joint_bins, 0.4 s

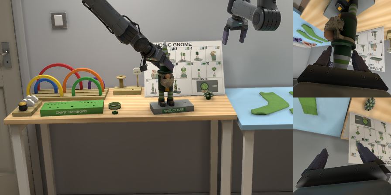R joints -21 -8 4 126 47 -85 -56, 335 -301 273, 31 0 -95, -1 100 0, 94. L joints 25 66 -102 117 11 -4 28, 218 142 213, 29 -71 -64, 92 38 0, 64. Torso joints 786. Base. Camera -1465 908 614, 89 -35 -29, -38 -93 -3

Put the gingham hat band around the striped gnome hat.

128 128 128 128 128 128 128 255 129 137 129 138 126 128 127 173 128 128 128 128
